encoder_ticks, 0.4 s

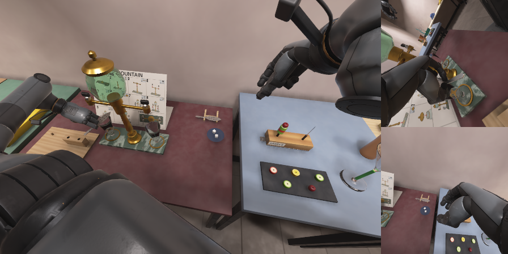R joints 85 55 -51 135 73 -87 99, 445 50 478, -4 31 -95, 100 9 -1, 24, tips 17 26 124, 25 67 125, 6 67 125, -13 41 67. L joints -33 68 32 68 122 -92 -126, 262 654 143, 34 -5 -94, -22 97 -13, 0, tips 17 -36 108, 24 -53 109, 6 -44 65, -13 -42 58. Torso joints 662. Camera 114 40 691, 53 33 -78, 53 -85 0
3012,2671,1471,3581,2876,1053,3172,24,17,26,124,25,67,125,6,67,125,-13,41,67,1677,2823,2413,2817,3441,998,612,0,17,-36,108,24,-53,109,6,-44,65,-13,-42,58,662

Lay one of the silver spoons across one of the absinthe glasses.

3012,2672,1472,3581,2876,1052,3172,24,17,26,124,25,67,124,6,68,125,-13,41,66,1539,2761,2497,2977,3458,1173,764,0,18,-41,106,24,-48,107,6,-44,65,-13,-41,59,661
